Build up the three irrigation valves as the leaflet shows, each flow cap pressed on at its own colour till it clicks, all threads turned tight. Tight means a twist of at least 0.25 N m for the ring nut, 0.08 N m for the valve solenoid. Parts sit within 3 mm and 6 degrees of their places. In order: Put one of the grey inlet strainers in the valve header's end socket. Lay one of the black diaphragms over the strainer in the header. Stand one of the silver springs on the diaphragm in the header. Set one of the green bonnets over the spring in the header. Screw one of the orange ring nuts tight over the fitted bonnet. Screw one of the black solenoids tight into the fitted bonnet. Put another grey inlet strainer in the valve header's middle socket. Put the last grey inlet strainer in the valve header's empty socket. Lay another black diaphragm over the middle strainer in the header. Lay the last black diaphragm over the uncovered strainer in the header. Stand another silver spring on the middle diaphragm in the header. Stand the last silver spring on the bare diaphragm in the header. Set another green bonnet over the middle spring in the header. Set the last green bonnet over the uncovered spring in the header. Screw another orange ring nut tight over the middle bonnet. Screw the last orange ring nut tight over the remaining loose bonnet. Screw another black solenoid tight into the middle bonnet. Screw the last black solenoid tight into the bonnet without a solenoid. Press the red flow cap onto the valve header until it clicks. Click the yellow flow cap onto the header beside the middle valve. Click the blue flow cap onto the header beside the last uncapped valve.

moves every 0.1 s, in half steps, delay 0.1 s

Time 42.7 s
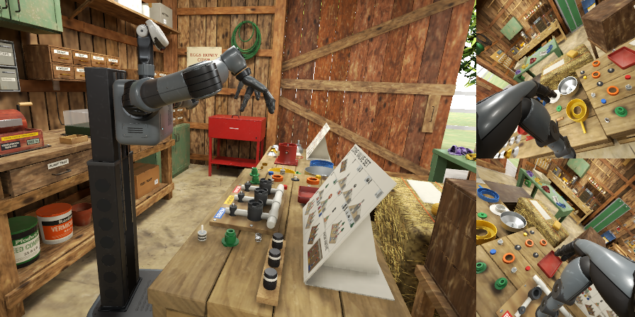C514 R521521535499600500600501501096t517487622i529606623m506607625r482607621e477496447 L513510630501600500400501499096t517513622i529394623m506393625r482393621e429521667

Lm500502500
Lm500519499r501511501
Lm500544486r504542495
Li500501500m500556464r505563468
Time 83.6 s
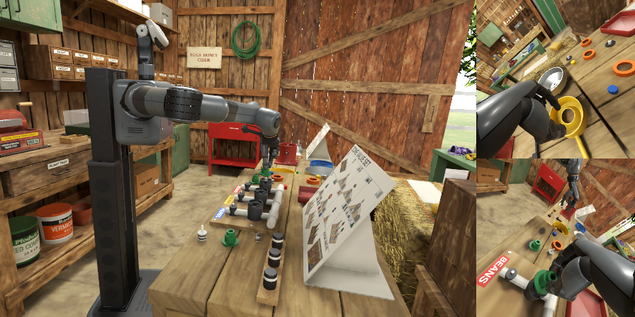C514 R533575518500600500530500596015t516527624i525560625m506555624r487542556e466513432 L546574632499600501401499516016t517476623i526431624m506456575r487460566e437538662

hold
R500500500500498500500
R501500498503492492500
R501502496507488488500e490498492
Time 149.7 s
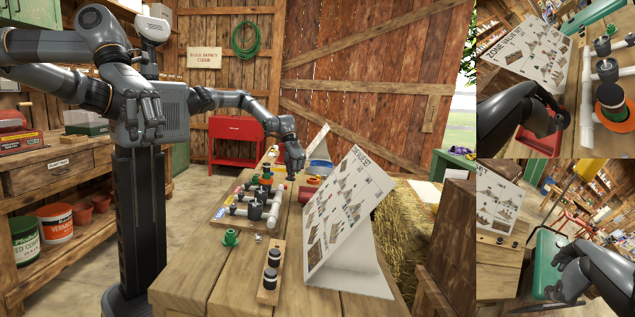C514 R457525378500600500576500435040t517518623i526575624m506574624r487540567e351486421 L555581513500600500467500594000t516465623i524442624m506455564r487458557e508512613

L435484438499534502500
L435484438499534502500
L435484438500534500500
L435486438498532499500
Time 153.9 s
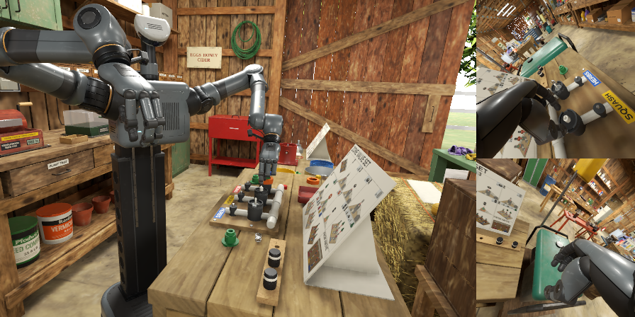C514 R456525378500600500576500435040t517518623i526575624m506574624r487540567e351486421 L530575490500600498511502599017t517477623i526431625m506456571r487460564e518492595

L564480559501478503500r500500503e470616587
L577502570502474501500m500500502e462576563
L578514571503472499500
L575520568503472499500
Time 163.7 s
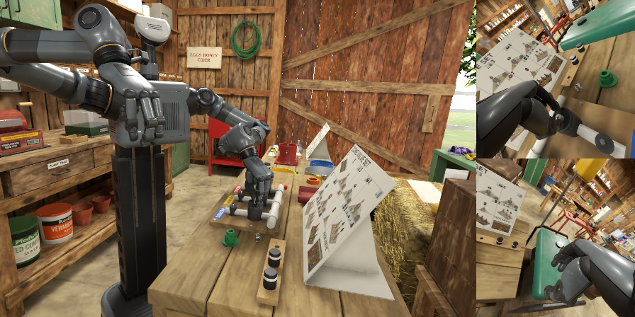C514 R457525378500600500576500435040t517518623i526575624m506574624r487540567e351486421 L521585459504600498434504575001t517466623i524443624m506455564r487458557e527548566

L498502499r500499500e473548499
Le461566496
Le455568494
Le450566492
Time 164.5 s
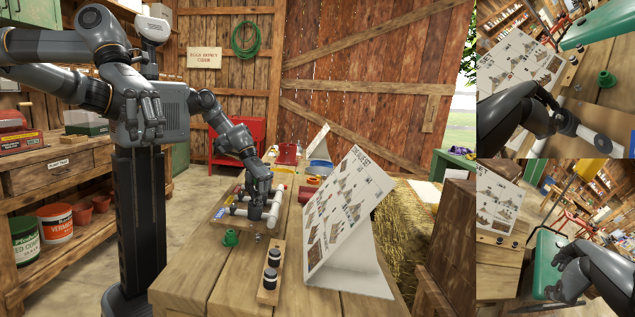C514 R457525378500600500576500435040t517518623i526575624m506574624r487540567e351486421 L520586459503600499434503575000t516466623i524443624m506455563r486457557e507573562

Lt501497499i500503499e461530486
L500502500t500501500i500499500
Lt500501500i500499500
L500500500t500502500i500498500
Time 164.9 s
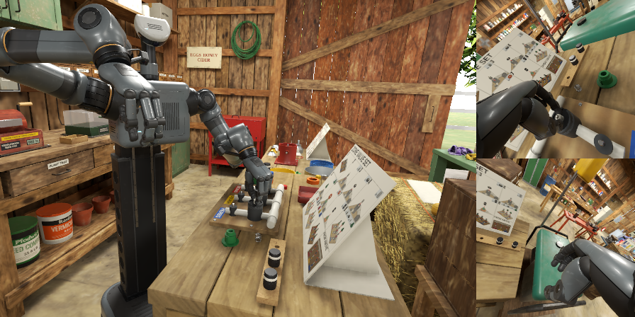C514 R457525378500600500576500435040t517518623i526575624m506574624r487540567e351486421 L521586459503600499434503575002t516467623i525442624m506455563r486457557e502577560

L500498500t500502500i500498500
L500496500t501505500i501494500m500500501r500500501
L500478500t501511500i501488500m500501505r500501504
L503458503i501489501m500500506r500503507
L516452525500506500500m500500506r500502507
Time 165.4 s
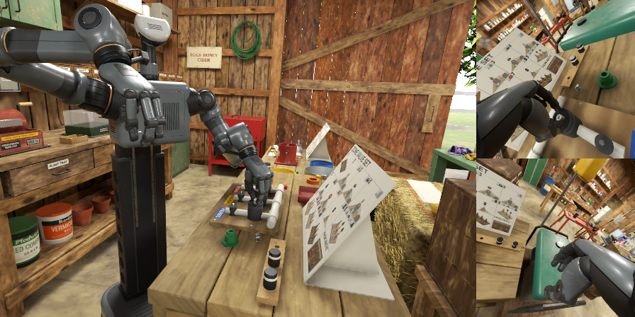C514 R457525378500600500576500435040t517518623i526575624m506574624r487540567e351486421 L521583459504600499434503575013t516474623i525433624m506456566r487458559e503576559

L534456553501510498500m500500506r500501505
L547476575501514498500t500501501i500499500m500501505r500500503
L552498585503514499500m500501504
L555510588503514497500
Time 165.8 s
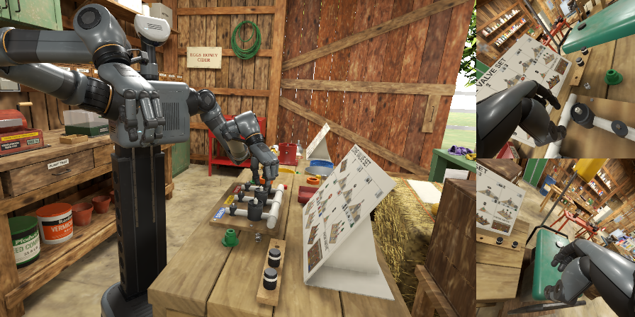C514 R457525378500600500576500435040t517518623i526575624m506574624r487540567e351486421 L529576472505600499441504580020t516479623i526429625m506456573r487459566e503574572

L555512588503514497500m500500501r500500501
L556514586503514499500
L560514581503514499500
L568514578503514497500e477486551
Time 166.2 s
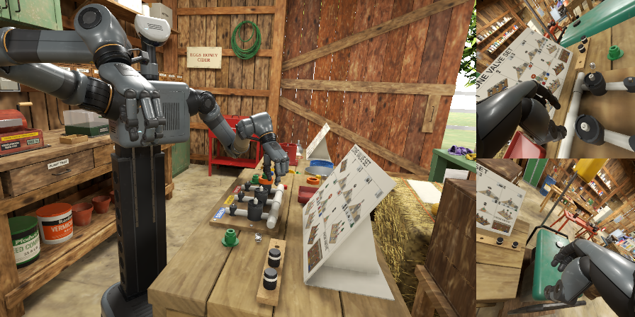C514 R457525378500600500576500435040t517518623i526575624m506574624r487540567e351486421 L541579491506600500450503587020t516479624i526428625m506456575r487459567e498570590

L576516572503514497500
L585516559503514497500
L591516548501514496500
L596516535501514498500
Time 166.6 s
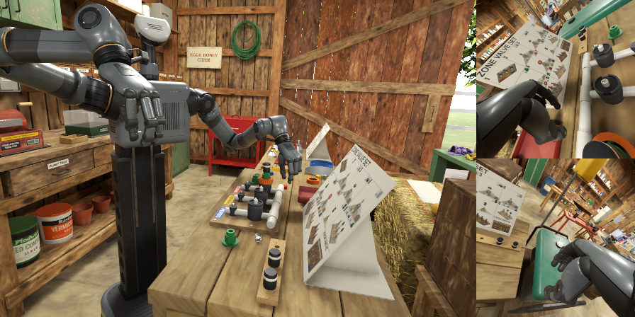C514 R457525379500600500576500435040t517518623i526575624m506574624r487540567e351486421 L558582506509600501460503592020t516479624i526428625m506456575r487459567e498566595

L598516523503514497500
L603516510503514497500
L603516499503514497500
L603514491501514496500
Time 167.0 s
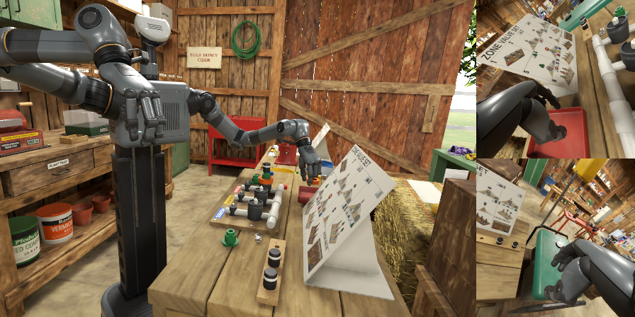C514 R457525379500600500576500435040t517518623i526575624m506574624r487540567e351486421 L581586510510599501471502596020t516479624i526428625m506456575r487459567e509561589

L602514484501514496500
L600512481504512495500
L600514483504512495500
L591518484501512496500
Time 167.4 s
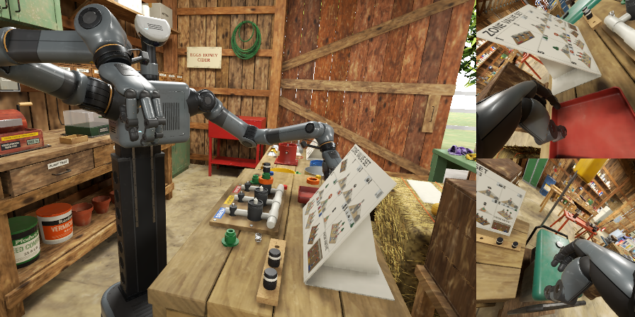C514 R457525378500600500576500435040t517518623i526575624m506574624r487540567e351486421 L603589507512599502482500598020t516479624i526428625m506456575r487459567e523553573

L580522484501512496500
L564528489502510494500
L539536493
L518534496
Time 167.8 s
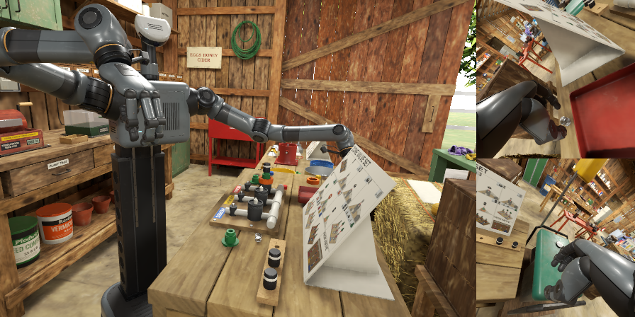C514 R457525378500600500576500435040t517518623i526575624m506574624r487540567e351486421 L620595504514599501490501599020t516479624i526428625m506456575r487459567e530543555

L505518498503500499500
L502504501
hold
hold
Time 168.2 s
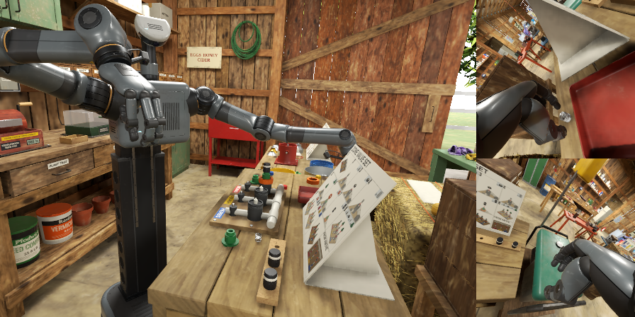C514 R457525378500600500576500435040t517518623i526575624m506574624r487540567e351486421 L621598504514599502490500600020t516479624i526428625m506456575r487459567e530542552

L498508495t500494500i499505500
L495516492
L496518494t500494500i499506500
L499516497t500495500i499506500
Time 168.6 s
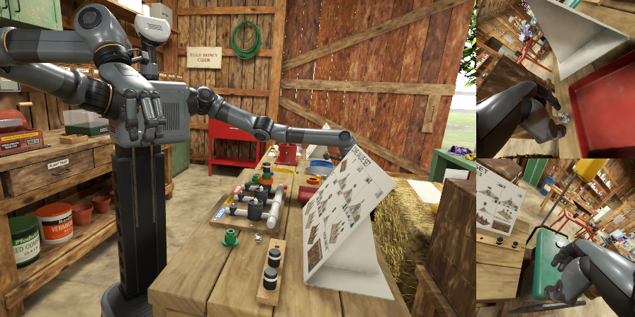C514 R457525378500600500576500435040t517518623i526575624m506574624r487540567e351486421 L620600502514599502490500600013t516474624i525432625m506456575r487459567e530543551

Lt500495500i499506500
L500502500t500495500i499506500
Lt500495500i499506500
Lt501497499i500503499
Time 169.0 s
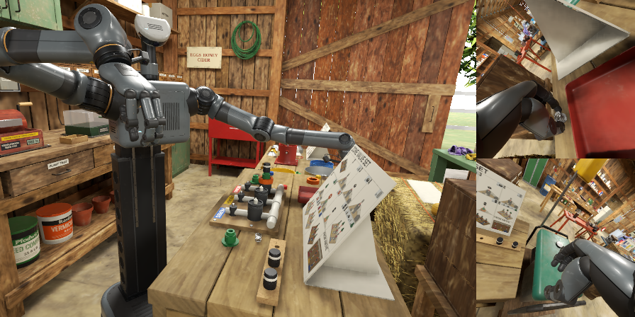C514 R457525378500600500576500435040t517518623i526575624m506574624r487540567e351486421 L620602502514599502490500599006t516470624i525438626m506456575r487459567e530543550

Lt501494498i499507497m500500498r500500498
Lt502490497i499510496m500500497r500500497
Lt502489497
Lt502488497i499510497m500500497r500500497
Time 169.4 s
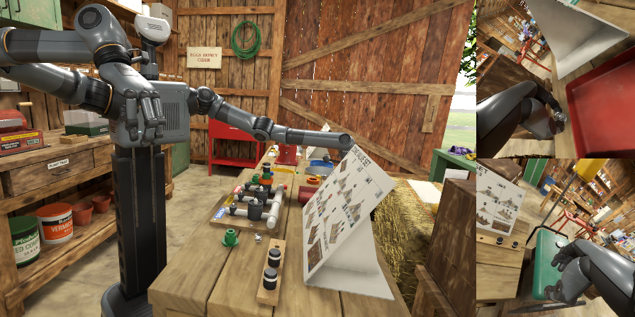C514 R457525378500600500576500435040t517518623i526575624m506574624r487540567e351486421 L620602502514599502490500599004t516469624i525440625m506456573r487459565e530543550

L500496500t502489497m500500497r500500497
L498478499i499511496m500500497
L496456501t503490497m500500497r500500497
L477436504498504499500
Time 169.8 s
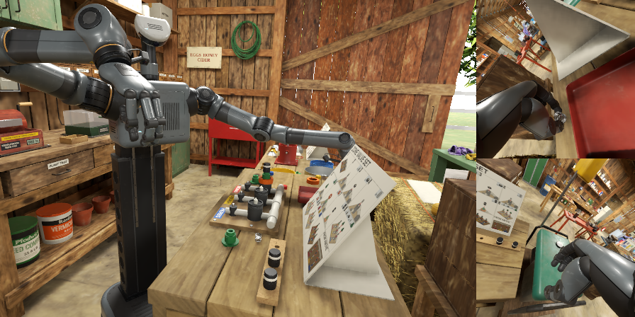C514 R457525378500600500576500435040t517518623i526575624m506574624r487540567e351486421 L620598502515599502490500600004t515468623i525440625m506456569r487459561e530544553

L457426508498508499500m500500497r500500497
L431438513500512500500
L413456517499514502500m500500497r500499498
L404474518499516502500
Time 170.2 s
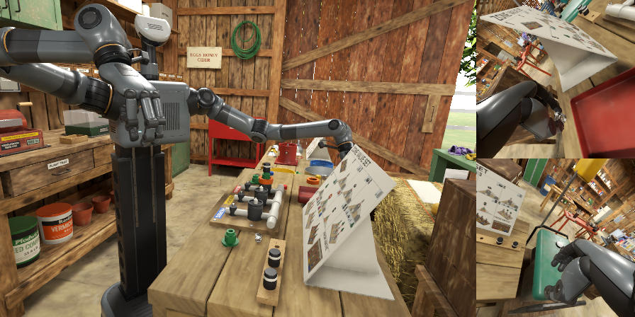C514 R457525378500600500576500435040t517518623i526575624m506574624r487540567e351486421 L606583505516599500498500600004t515469623i525440625m506456566r487459558e525550571

L400484519499516502500
L396492516501516504500m500499499r500499499
L396492511501516504500
L395492502499516504500
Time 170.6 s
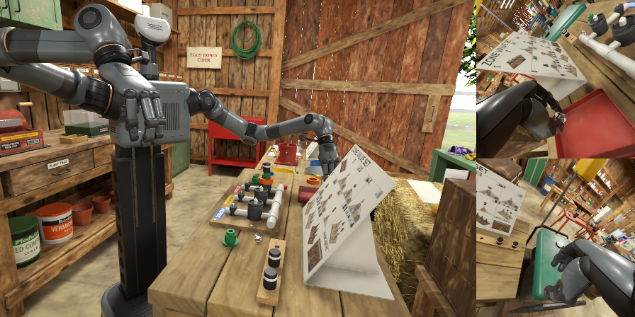C514 R457525378500600500576500435040t517518623i526575624m506574624r487540567e351486421 L587581508516599499508500600004t515469623i525440625m506456564r487458557e515555586

L396492494499516502500
L399492485499516502500
L400492476499516504500
L403492469501514503500
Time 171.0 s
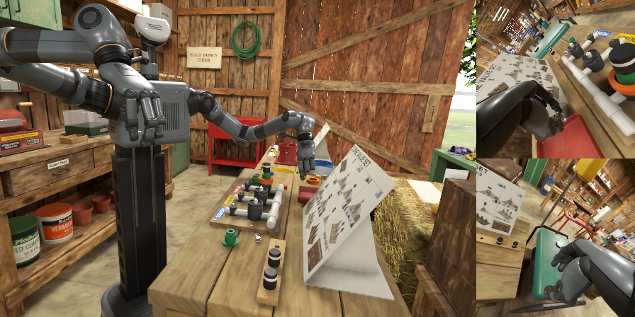C514 R457525378500600500576500435040t517518623i526575624m506574624r487540567e351486421 L564579506516599497520500598004t515469623i525440625m506455564r486458557e507559594

L404492461501516503500
L406492455499516502500
L411492453499516502500
L413492452499514502500
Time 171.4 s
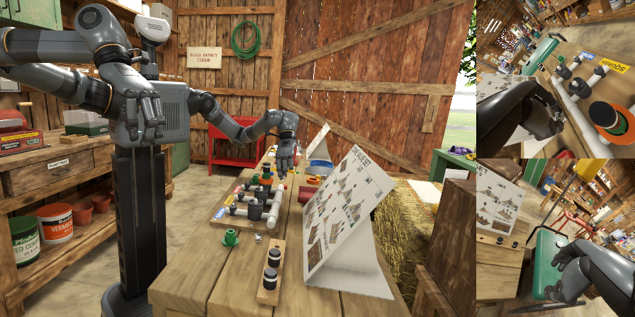C514 R457525378500600500576500435040t517518623i526575624m506574624r487540567e351486421 L543577497515599496531499595004t515469623i525440625m506455564r486458557e506560593

L418494455499514502500e503512480
L438508467497510501500t504489497
L461518479497506501500
L482514491
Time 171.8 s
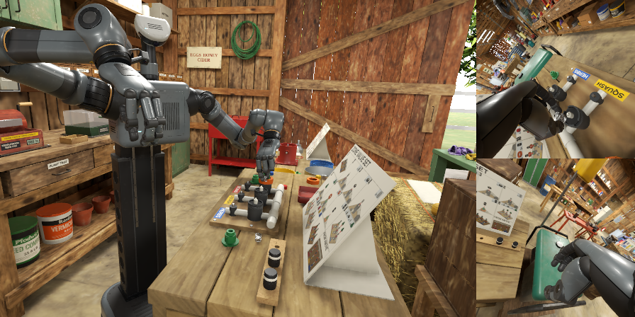C514 R457525378500600500576500435040t517518623i526575624m506574624r487540567e351486421 L528578488514599494539500592004t516469623i525440625m506455564r486458557e506563591

hold
L500500500
L500500500
hold
L503502499498500493500
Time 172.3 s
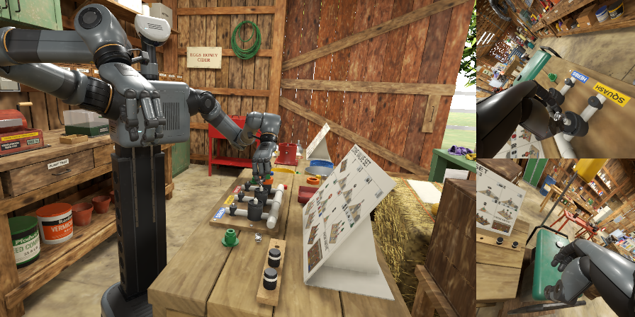C514 R457525378500600500576500435040t517518623i526575624m506574624r487540567e351486421 L526579488514599493540500592004t516469623i525440625m506455564r486458557e506563591

L506506500496500488500
L504508499497500490500
L502510501498502495500
L500510500
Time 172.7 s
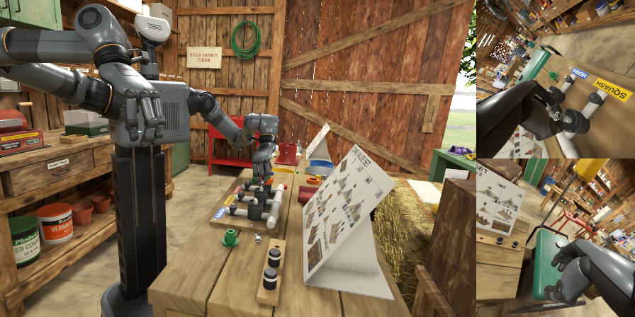C514 R457525378500600500576500435040t517518623i526575624m506574624r487540567e351486421 L528580487520598492540500592004t516469623i525440625m506455564r486458557e504563592

L500512500500500500500
L500512500
L500510500
L500510500
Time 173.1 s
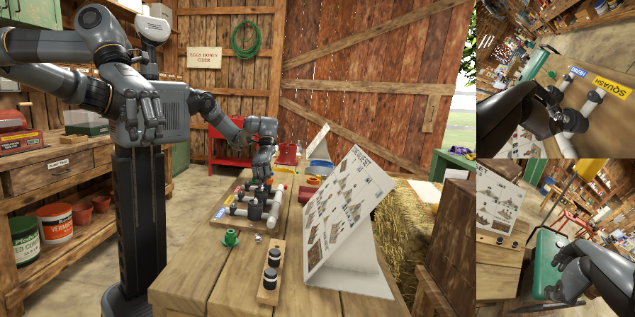C514 R457525378500600500576500435040t517518623i526575624m506574624r487540567e351486421 L528583487520597491540500592004t516469623i525440625m506455564r486458557e503564592

L500510500
L500510500
L499512502
L499508502
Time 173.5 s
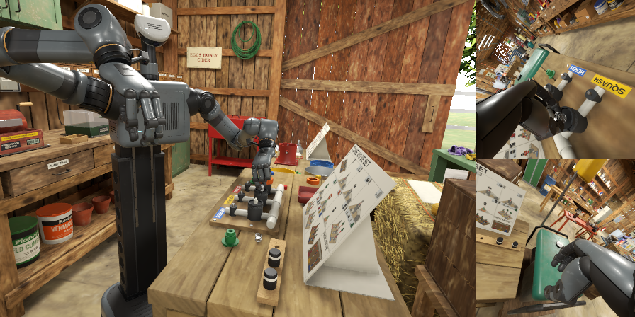C514 R457525378500600500576500435040t517518623i526575624m506574624r487540567e351486421 L528585487520597491540500592004t516469623i525440625m506455564r486458557e503564593

L500500500
hold
hold
hold
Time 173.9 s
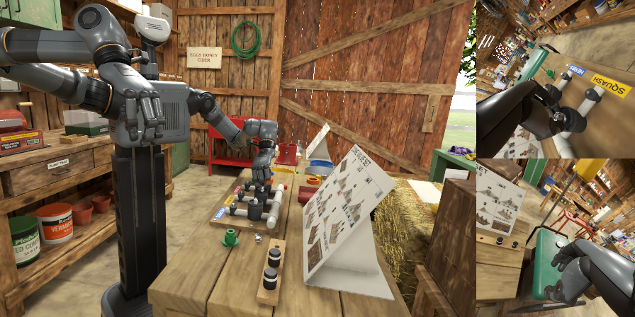C514 R457525378500600500576500435040t517518623i526575624m506574624r487540567e351486421 L528585487520597491540500592005t516469623i525440625m506455564r486458557e503564593

hold
hold
Lt504490498i499510497
Lt502495499i500505499
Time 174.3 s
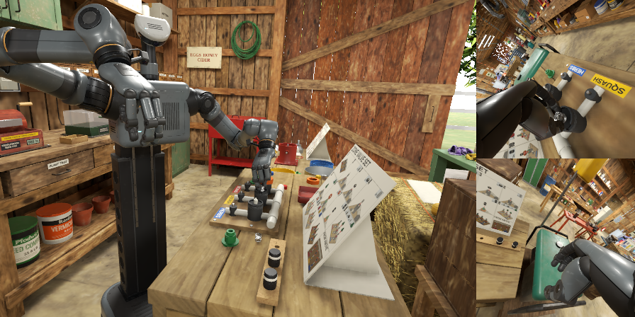C514 R457525378500600500576500435040t517518623i526575624m506574624r487540567e351486421 L528585487520597491540500592005t516469623i525440625m506455564r486458557e503564593

L499502502t499500500i500499500
Lt499501500
L500500500t500502500i500498500
Lt501502500i500498500
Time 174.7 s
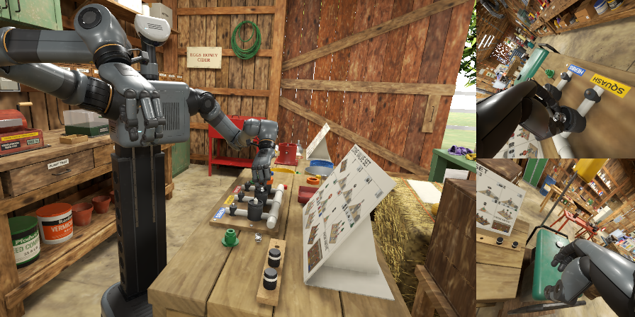C514 R457525378500600500576500435040t517518623i526575624m506574624r487540567e351486421 L528585488520598491540500592007t515471624i525438625m506455564r486458557e503564593

L500494500t501503500i501497500
L500476500t501510500i501491500m500501504r500501504
L498460493t501508500m500500506r500501505
L497456467503508503500m500500506r500501505
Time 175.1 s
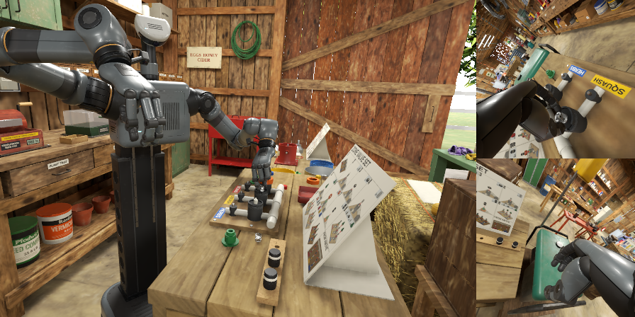C514 R457525378500600500576500435040t517518623i526575624m506574624r487540567e351486421 L527581487520598491540500592016t516476624i525432625m506456566r487458559e505563592

L497460437506518506500m500500506r500501505
L497480414506522506500i500499500m500500505r500501505
L495502402505524508500m500500504
L494512400507524509500
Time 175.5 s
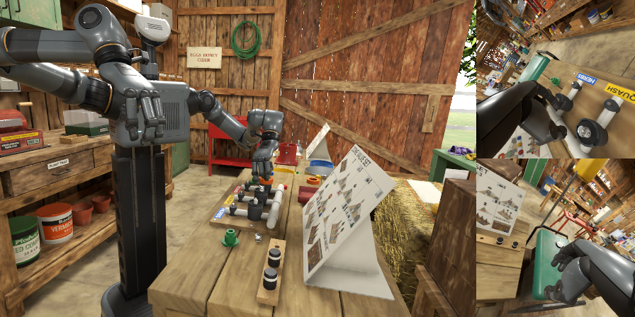C514 R457525378500600500576500435040t517518623i526575624m506574624r487540567e351486421 L526575473515599493552498585021t517480624i526428625m506456573r487460565e518560572

L491514401505524508500r500500501
L491516401505524508500
L493520402505524508500
L493528402505524508500
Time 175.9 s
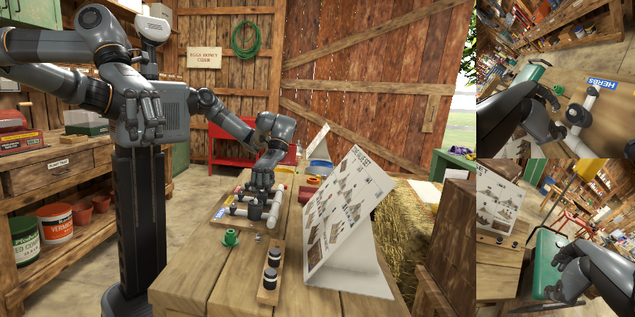C514 R457525379500600500576500435040t517518623i526575624m506574624r487540567e351486421 L525579451507600497568498574021t517480624i526428625m506456574r487460566e522557547

L493538408504524508500
L493556425502520505500
L496570445503514503500
L498566471501508503500
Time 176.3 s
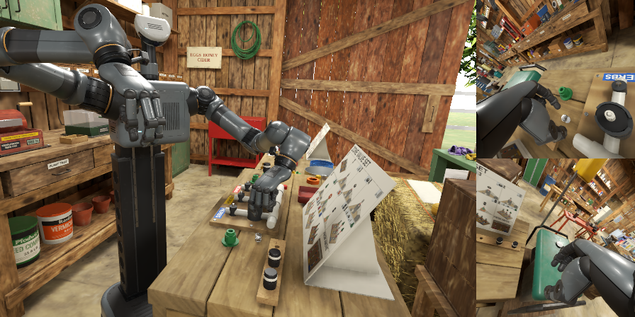C514 R457525378500600500576500435040t517518623i526575624m506574624r487540567e351486421 L523589432501600501579499561021t517480624i526428625m506456574r487460566e519553526

L499552491
L500532500
hold
hold
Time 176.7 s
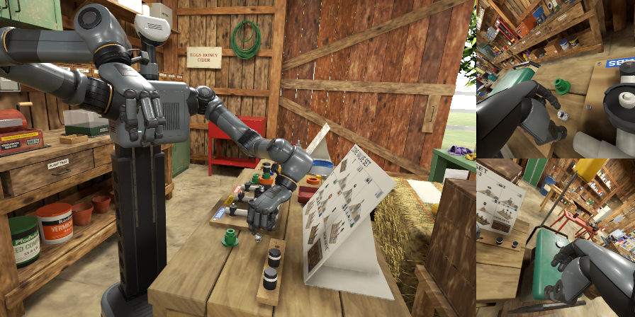C514 R457525378500600500576500435040t517518623i526575624m506574624r487540567e351486421 L523598430500600501580500560021t517480624i526428625m506456574r487460566e517554525

hold
L491502495498500499500t500497500i500503500
L483506489t500495500i500505500
L486512493t500495500i500505500
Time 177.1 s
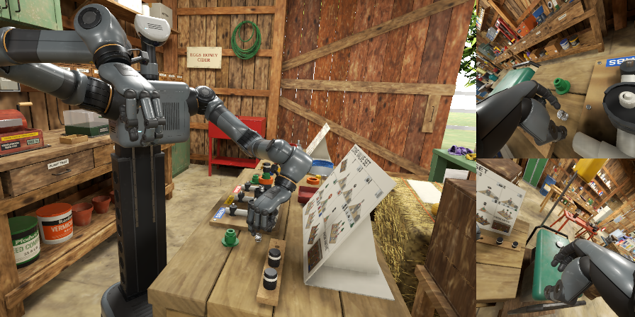C514 R457525378500600500576500435040t517518623i526575624m506574624r487540567e351486421 L522598429500600500580500560019t517479624i526429625m506456574r487460566e516555524

L496516499t500495500i500506500
L500516500t500496500i500506500
L500514500t500496500i500506500
Lt500496500i500506500
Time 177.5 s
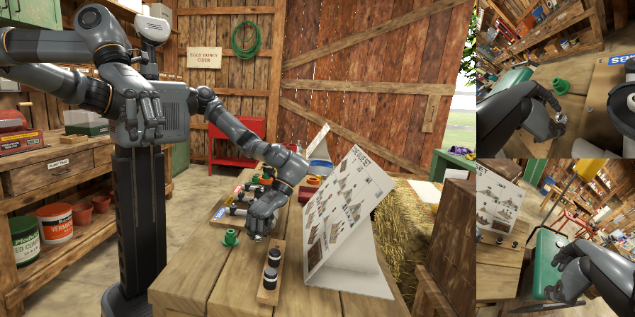C514 R457525378500600500576500435040t517518623i526575624m506574624r487540567e351486421 L521601428500600500580500560010t517473624i525437625m506456574r487460566e515556524

Lt500496500i500506500
Lt499500500i500502500
Lt500496499i499505498
Lt501492498i499508497m500500497r500500497
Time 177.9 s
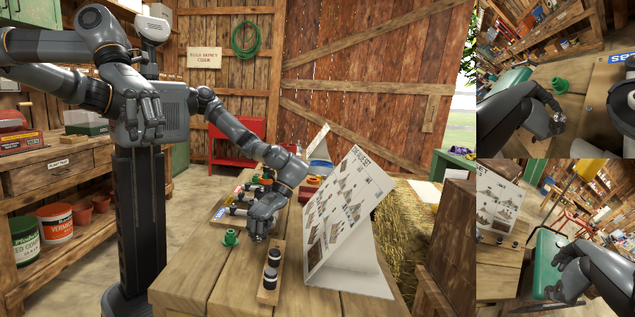C514 R457525378500600500576500435040t517518623i526575624m506574624r487540567e351486421 L521602428500600500580500560007t516472624i525440626m506456574r487460566e515556524

Lt502488497i499510496
Lt502489497m500500497r500500497
Lt502488497i499511496m500500497r500500497
L500496500t502489497m500500497r500500497
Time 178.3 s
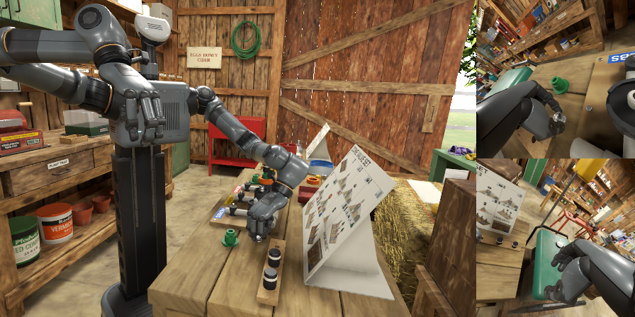C514 R457525378500600500576500435040t517518623i526575624m506574624r487540567e351486421 L521602428500600500580500560005t516470623i525441625m506456571r487460563e515556524

L499480502m500500497r500500497
L499460504500498500500
L500452511500488500500m500500497r500499497
L500456517500480500500
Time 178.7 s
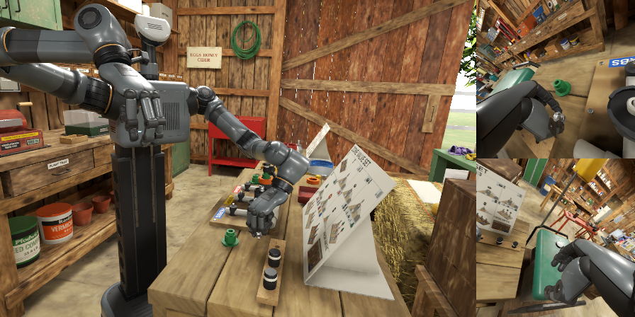C514 R457525378500600500576500435040t517518623i526575624m506574624r487540567e351486421 L521596429500600500579500561005t516470623i525441625m506456568r487460560e517555526

L499462521499472502500
L500466523499468502500t503489497m500500497r500499498
L501470528500466500500
L500472530500466500500
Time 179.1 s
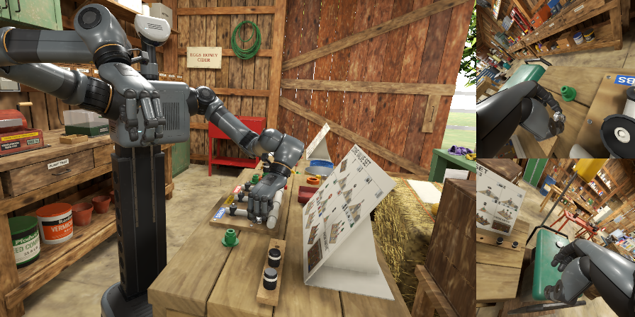C514 R457525378500600500576500435040t517518623i526575624m506574624r487540567e351486421 L521587434500600500561500579005t516470623i525441625m506456564r487458557e519558537

L499474532500466500500
L499476532500466500500
L499478532499466502500
L500478534499466502500
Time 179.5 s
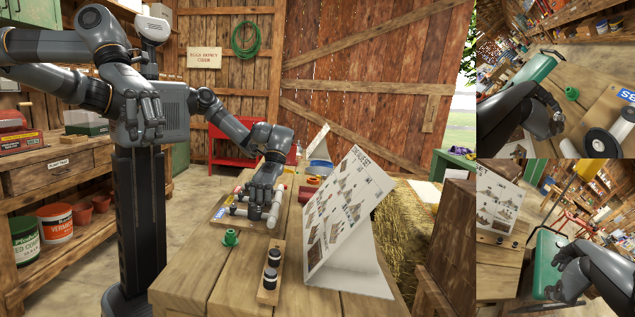C514 R457525378500600500576500435040t517518623i526575624m506574624r487540567e351486421 L521582441500600499541501591005t516470623i525441625m506456563r487458557e518561547

L500480536502468501500
L500480536502468501500
L500482536500466500500
L502484537500466500500
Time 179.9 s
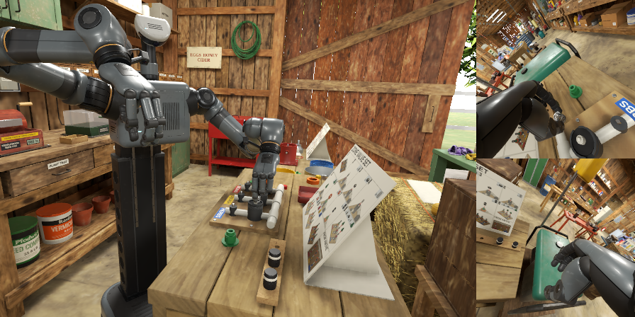C514 R457525378500600500576500435040t517518623i526575624m506574624r487540567e351486421 L521578449500600499516501599005t516470623i525441625m506456563r487458557e517564556

L501488539500466500500
L499496538502468501500
L500510530502478501500
L500524517501490498500
